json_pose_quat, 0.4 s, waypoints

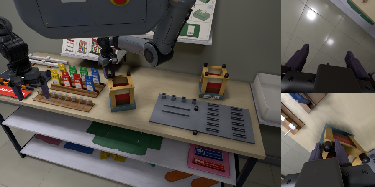R 424 19 955, 0 0 -100, 59 -81 0, 34. L 150 320 1050, 0 0 -100, 0 -100 0, 94. Base. Camera -544 -45 1555, 79 -9 -61, -12 -99 -1
{"right": {"position": [0.424, 0.019, 0.955], "rotation": [0.002, -0.951, -0.308, 0.000], "gripper": 0.034}, "left": {"position": [0.150, 0.320, 1.050], "rotation": [0.000, -1.000, 0.000, 0.000], "gripper": 0.094}, "base": [0.000, 0.000, 0.000]}

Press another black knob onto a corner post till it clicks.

{"right": {"position": [0.423, 0.017, 0.983], "rotation": [0.002, -0.950, -0.312, 0.000], "gripper": 0.037}}
